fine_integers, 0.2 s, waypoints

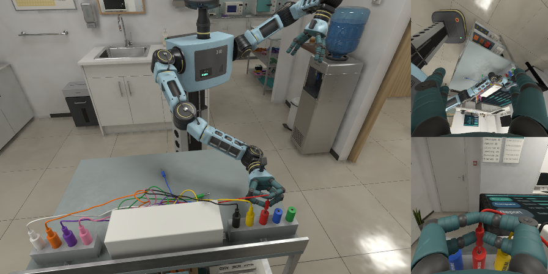R 743 -262 166, 85 -53 -3, -53 -85 4, 0, tips 19 -4 106, 19 5 107, -19 11 107, -19 -11 107. L 452 228 466, -1 -41 -91, 100 -3 0, 112, tips 19 66 131, 19 -66 131, -19 -66 131, -19 66 131. Base. Camera 991 -684 734, -66 49 -57, 60 80 -1
74257,-26178,16550,19339,-5152,18584,0,1856,-428,10638,1857,511,10697,-1857,1109,10682,-1857,-1094,10688,45228,22794,46589,20223,19644,-4291,11170,1857,6610,13104,1857,-6607,13104,-1857,-6607,13104,-1857,6614,13101,0,0,0

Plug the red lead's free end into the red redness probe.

74244,-26171,16305,19352,-5158,18565,0,1857,930,9311,1857,-1558,8270,-1857,-1130,8400,-1857,1093,8410,45225,22802,46581,20228,19650,-4286,11170,1857,6610,13104,1857,-6607,13104,-1857,-6607,13104,-1857,6614,13101,3,-4,-1
